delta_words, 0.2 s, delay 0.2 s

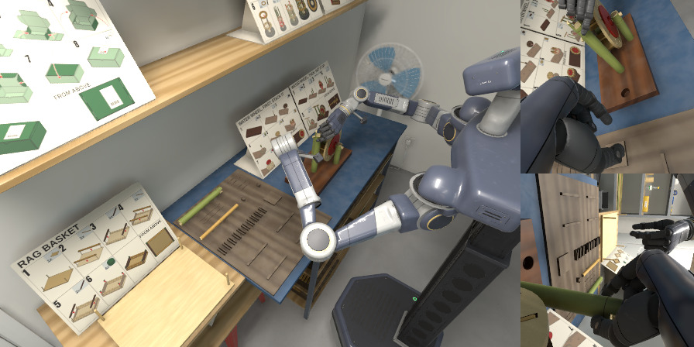R 238 762 1061, -73 67 12, -19 -4 -98, 12, tips 15 28 124, 15 65 125, 7 45 63, -10 43 56, -22 42 51. L 119 756 820, 0 100 0, -38 0 -92, 15, tips 15 -26 124, 15 -68 125, 6 -43 75, -10 -40 67, -21 -39 60. Base. Camera 990, -2 67 74, 100 2 0

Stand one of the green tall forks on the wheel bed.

R down 4 away 2 tipnear 1 ccw 1 close 12t501503499i500497500m500500500r500499501l500500500 L right 0 close 1t499500499i500500500m500500500r500500500l500500499 B500500500
